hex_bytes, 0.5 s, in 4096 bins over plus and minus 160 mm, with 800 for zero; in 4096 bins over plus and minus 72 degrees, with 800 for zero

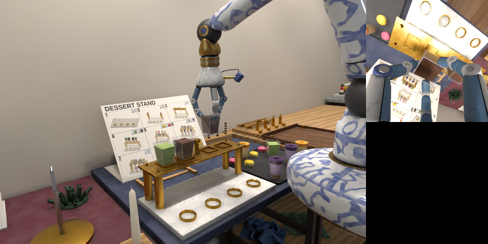R 84 153 786, 0 100 0, -80 0 -60, 46, tips 0 -27 145, 29 14 146, -30 14 146. Base. Camera 399, -1 22 98, 100 4 0

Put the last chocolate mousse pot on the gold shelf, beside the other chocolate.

7FA8539858047F97EBC83800800800800800800800800800800800800
